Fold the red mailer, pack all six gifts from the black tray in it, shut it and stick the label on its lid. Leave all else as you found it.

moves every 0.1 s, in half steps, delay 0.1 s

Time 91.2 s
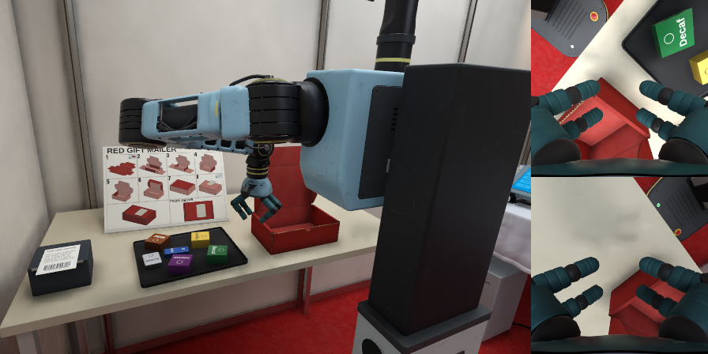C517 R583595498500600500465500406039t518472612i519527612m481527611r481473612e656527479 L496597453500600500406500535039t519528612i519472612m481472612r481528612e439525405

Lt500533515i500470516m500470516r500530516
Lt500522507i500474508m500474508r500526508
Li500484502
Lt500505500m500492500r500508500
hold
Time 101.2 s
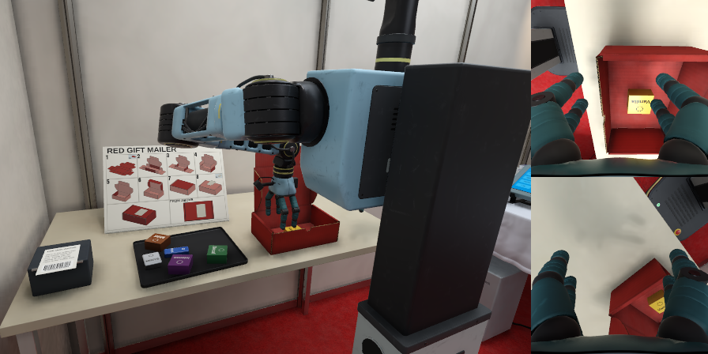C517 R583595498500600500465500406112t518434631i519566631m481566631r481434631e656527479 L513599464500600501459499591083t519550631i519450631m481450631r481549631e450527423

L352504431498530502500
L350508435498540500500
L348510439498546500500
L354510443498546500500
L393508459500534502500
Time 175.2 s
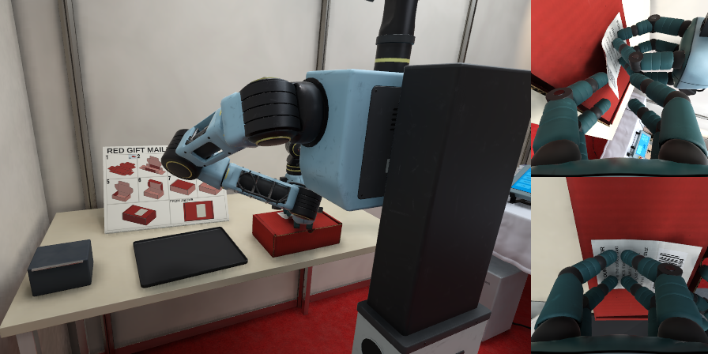C517 R527604491500600500543500410003t519490631i519509630m481509630r481490631e601532495 L534596471512547587506412547024t518519631i519479632m481481631r481519631e456543422

Li500503499
hold
Rt500499501i500503502m500502501 Li500503499
Rm500503502 Li500503499
hold
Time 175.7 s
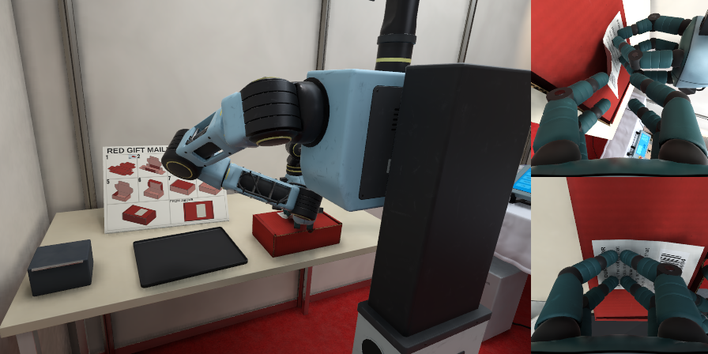C517 R527604491499600501543501410001t519491630i519508630m481508630r481491630e601532495 L534597471512547587506412547023t518519631i519480632m481481631r481519631e456543423

Rt500498502i500504502r500498501
Rm500504502
R502524496i500505502r500498502 Li500502499
R502528496m500505502
Rt500497502r500497502 L500498500498496492500
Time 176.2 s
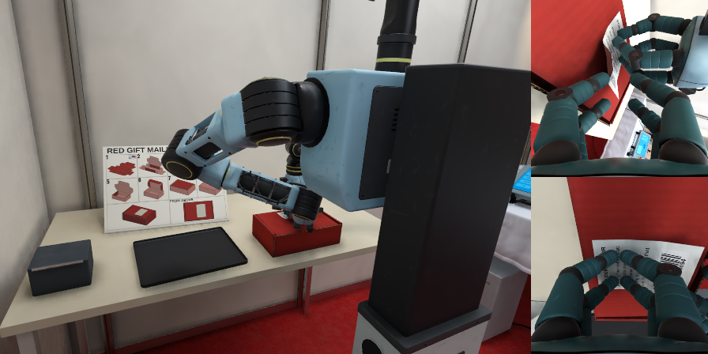C517 R527604491500600501543501410001t519491631i519508630m481509630r481491630e601532495 L534597471512547587506412547022t518519631i519481631m481481631r481519631e456543422

Ri500505502 L498496500497488480500i500499500
R504530496t500496502r500496502 L496494500495482466500
Rt500495502m500505502 L496492498495478460500e491514478
Ri500506502r500495502 L498492494495476456500e491516476
Rt500495503i500506503 L498492492493476454500
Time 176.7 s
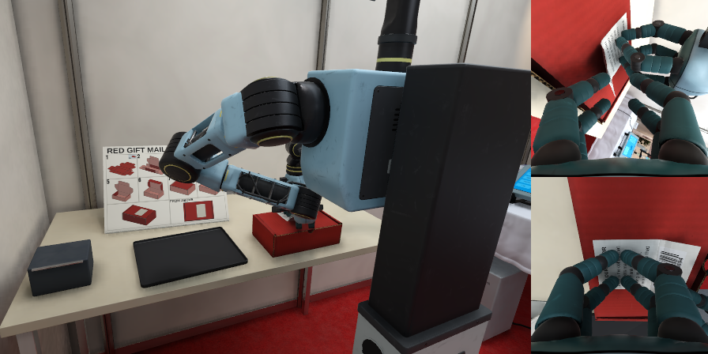C517 R526604491499600501543501410001t519492630i519509631m481509631r481492630e601532495 L534596471512547587490413548022t518519631i519481631m481481631r481519631e455545420

L498494490493476454500
Rt500494503r500495503 L498494490493476454500
Ri500507503m500506503r500494503 L498496488493476454500
L498494488493476454500
Rt500493503 L498496490495480462500
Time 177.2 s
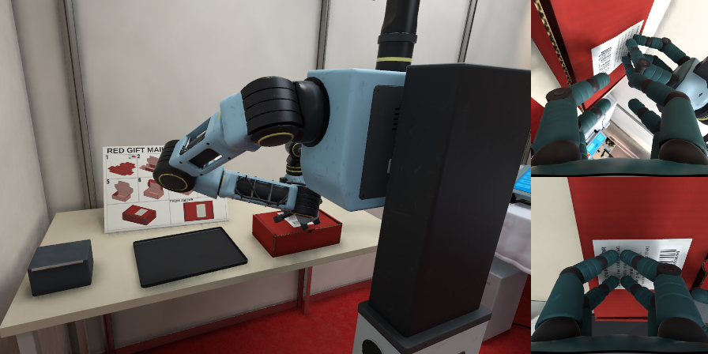C517 R526604491500600501543501410001t519492631i519509631m481509631r481491630e601532495 L533594469512547587456424547022t518519631i519481631m481481631r481519631e454549414

Ri500508503m500507503r500493503 L498498494497486476500
hold
Rt500492503
Ri500509503 L500500502
Rm500508503r500492503
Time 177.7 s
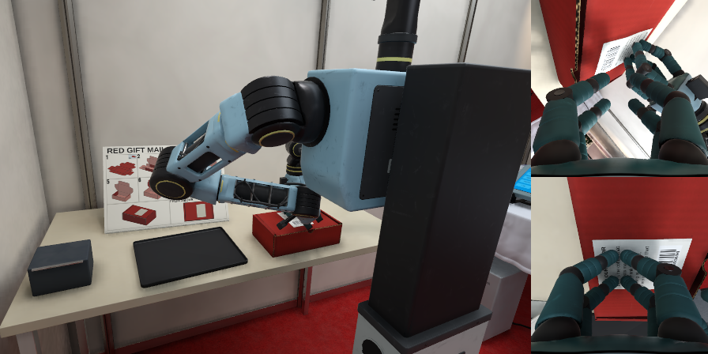C517 R527604491499600501543501410001t519491631i519509631m481509631r481491631e601532495 L533594467512547587439434544022t518519631i519481631m481481631r481519631e453551410

hold
Rt500491503 L500500502
Ri500510503
Rt500491504m500509503r500491504 L498500506
hold
Rt500490504i500511504m500510503
hold
Rr500490503
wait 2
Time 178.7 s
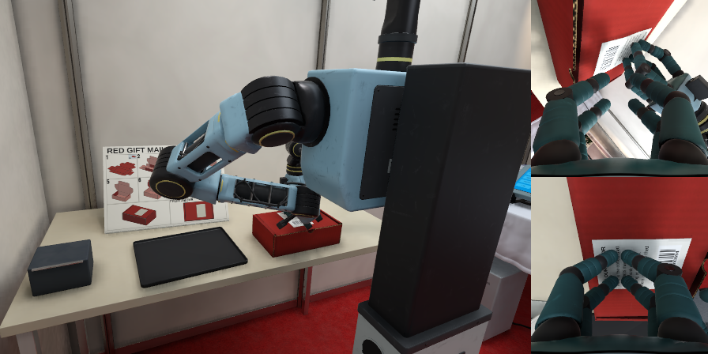C517 R527604491499600501543501410002t519491631i519510631m481510631r481491631e601532495 L533594467512547587439434544022t518519631i519481631m481481631r481519631e453551410

R502510498t500486503i500514503m500512502r500487503 L472492485
R504492494m500513502r500486503 L445484470
R511484482t500486503i500514503m500512502 L421480462500498506500e440452438
R515482468m500503500 L411482461502494514500e446450436
R521488457t500498501i500495499m500494499r500501500 L409488471503488528500
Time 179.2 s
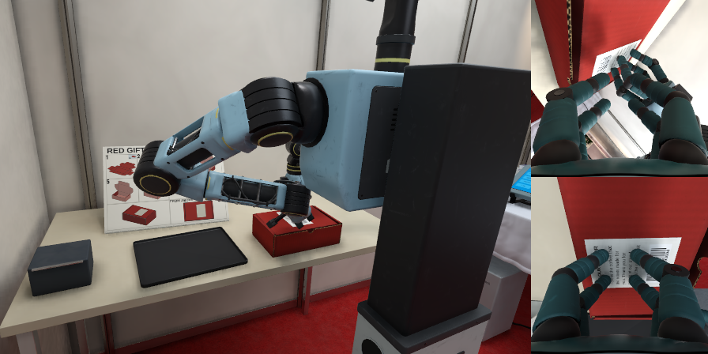C517 R527603490500600500543500410027t519478634i519522634m481521633r481479633e602532495 L524592464511547587440433544022t518519631i519481631m481481631r481519631e447547405

R523500453t500508498i500491497m500492498r500507498 L409496481503484542500
R519518465t500510497i500491497r500509497 L408504491502480550500
R511530480i500494498m500496499r500507498 L406508497502478554500
R506528492t500504499 L404510499502476556500
R502518496 L404510501502476558500
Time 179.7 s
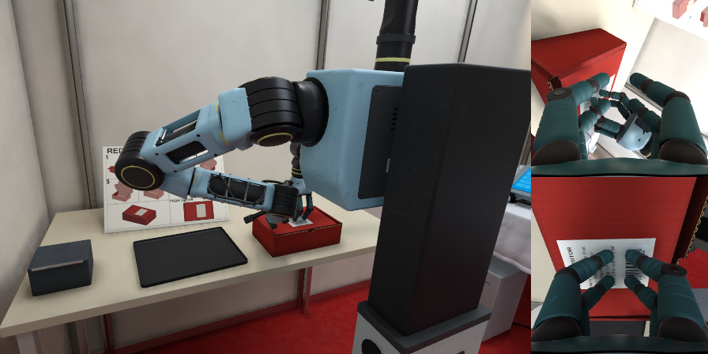C517 R530604483500600500543500410011t519487631i519514631m481513631r481487631e604532495 L506591461488546588457418537022t518519631i519481631m481481631r481519631e442542397

L404510499502476558500e502510492
R504514494 L408510499502478556500e504514488
R504500494 L432508500503482540500
R506488490
R515484472t500501500
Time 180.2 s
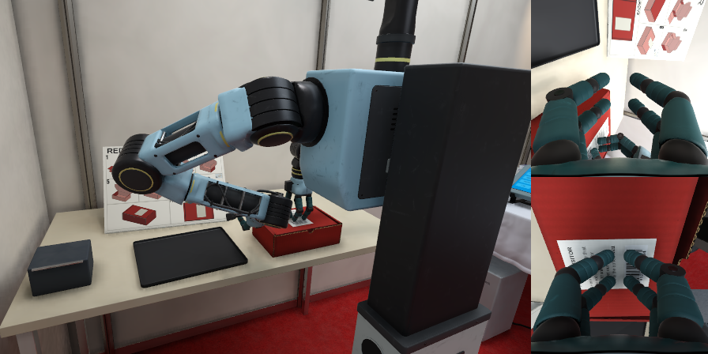C517 R530604483500600501543501410010t519486631i519513631m481513631r481487631e604533495 L488593461462535585483407531022t518519631i519481631m481481631r481519631e442542395

R523486455 L498500498500498504500
R523506457
R515524470
R506528486
hold
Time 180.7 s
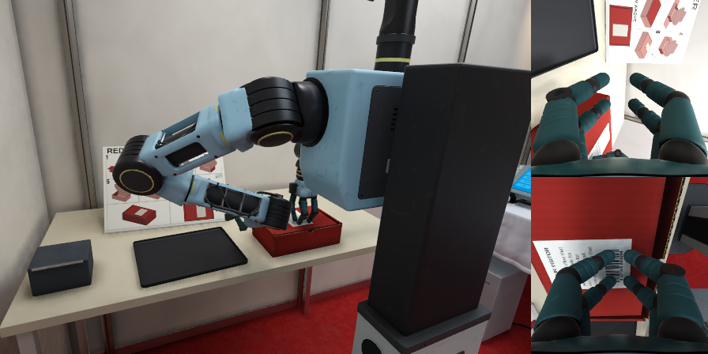C517 R533605477500600500543500410009t519488631i519513631m481513631r481488631e606533495 L487593461460534585485406531022t518519631i519481631m481481631r481519631e442543395

hold
R502514496
Rt500499501
Rr500499501
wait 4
L500500498
Rr500498501
hold
hold
R502514496506500502500t499498502r500498502
R502514496512500506500e500498500
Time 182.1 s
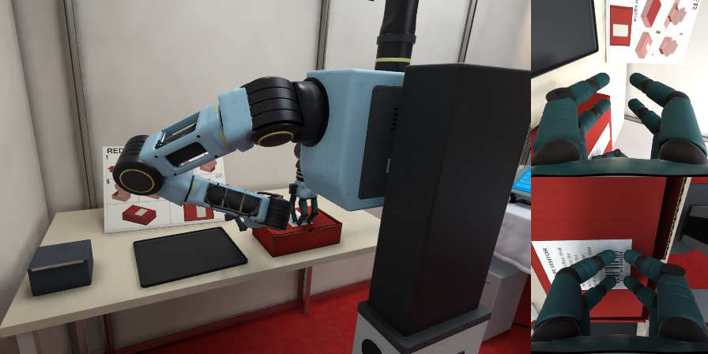C517 R533605477499600501543501410008t519488631i519513631m481513631r481488631e606534495 L487593460460534585485406531022t518519631i519481631m481481631r481519631e442543395

R502514496518500509500
R502514496518500509500
R502514498514500506500i500501501m500501501 L500500500
hold
Ri500503502
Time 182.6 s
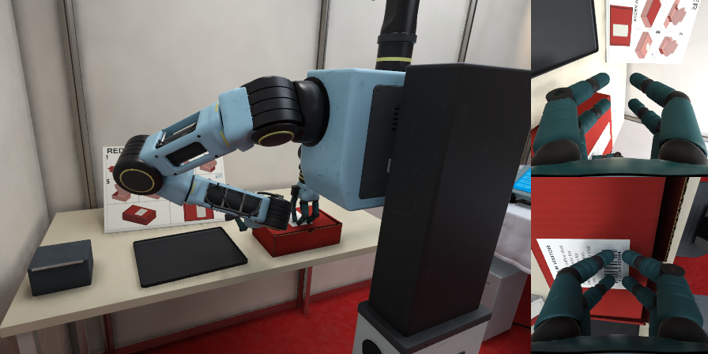C517 R534605476495599511543512410008t518486632i519510630m481510630r481486632e606533495 L487593460460534585485406531022t518519631i519481631m481481631r481519631e442543395

Rt500500499i500504502m500504502r500500499
Rt500501499i500505503r500501499
Rm500505503
R500508502t501495499i500512503m500511503r500496499 Lt500506500i500494500m500494500r500506500
R500482502t501483499i500527502m500527502r500484499 Lt500518500i500482500m500482500r500518500
R504454504t500481500i500534501m500534501r500481500 Lt500523500i500477500m500477500r500523500
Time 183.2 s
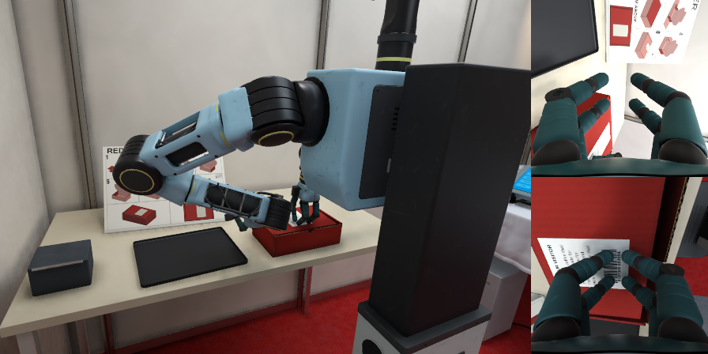C517 R534605476494599512543514411011t518484631i519511630m481511630r481485631e606533495 L487593460460534585485406531028t518522631i519478631m481478631r481522631e442543395

R518434511498500500500i500531499m500531499r500485500
R535428521t500494500i500509499m500509499
R557440534494500498500i500496500m500496500
R573452544492500496500i500492500m500492500
R582460553490500494500i500494500m500494500
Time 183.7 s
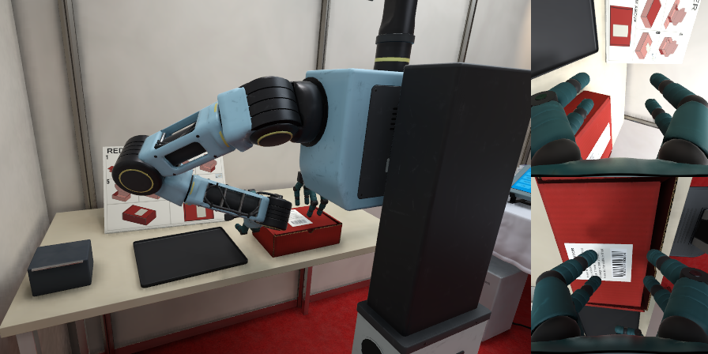C517 R539593480494599511543512410054t519467631i519538631m481538631r481468631e613527497 L487593460460534585485406531069t518543631i519458631m481458631r481543631e442543395

R586464555490500494500
R588466555490500494500
R588464555490500494500
R588466555490500494500
R582466553490500496500
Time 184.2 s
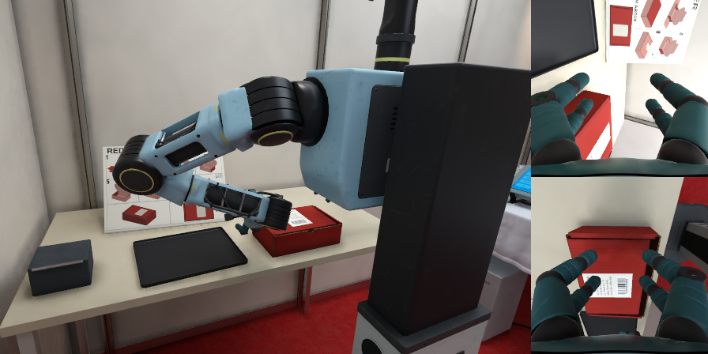C517 R556586491498600504543504410051t519467631i519534631m481534631r481467631e631522494 L487593461460534585485406531070t518543631i519457631m481457631r481543631e442543395

R559476538
R533486521
Re504488498
R504498500500500498500
hold
